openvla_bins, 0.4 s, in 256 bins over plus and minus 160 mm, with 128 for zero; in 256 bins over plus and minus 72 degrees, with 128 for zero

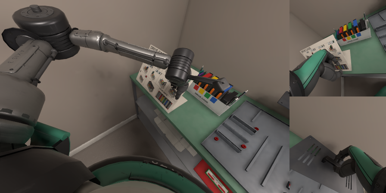R 769 78 380, 13 58 80, 82 -52 25, 11, tips 15 33 124, 24 59 125, 6 59 125, -10 43 56, -22 42 51. L 152 -9 431, 1 64 76, -52 66 -55, 9, tips 15 -30 124, 15 -63 125, 7 -44 75, -10 -41 66, -22 -39 59. Base. Head 17 49. Camera 567, -1 -64 -77

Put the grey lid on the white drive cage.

74 78 153 126 129 129 0 128 128 128 128 128 128 128 128 128 128 128 128 128 128 128 128 128 128 128 128 128 23 128 128 128 128 128 128 128 128 128 128 128 128 128 128 128 128 128 128 128 128
